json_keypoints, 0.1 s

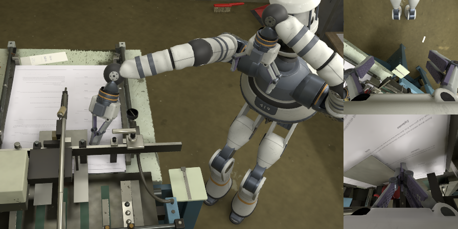R 645 -352 838, 53 12 -84, -22 97 0, 0. L 278 -35 1068, 0 0 -100, 0 100 0, 120. Camera 1240 228 1863, -61 -33 -72, -58 80 13
{"right": {"points": [581.4, -366.6, 938.3, 647.5, -361.6, 837.7, 643.0, -342.1, 837.8]}, "left": {"points": [278.1, -34.5, 1188.3, 278.1, 35.4, 1068.2, 278.3, -104.6, 1068.4]}}

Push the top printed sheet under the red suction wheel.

{"right": {"points": [583.6, -365.6, 934.4, 649.6, -361.1, 833.8, 645.1, -341.2, 833.7]}, "left": {"points": [278.8, -35.0, 1188.2, 278.8, 35.0, 1068.1, 279.0, -105.0, 1068.2]}}
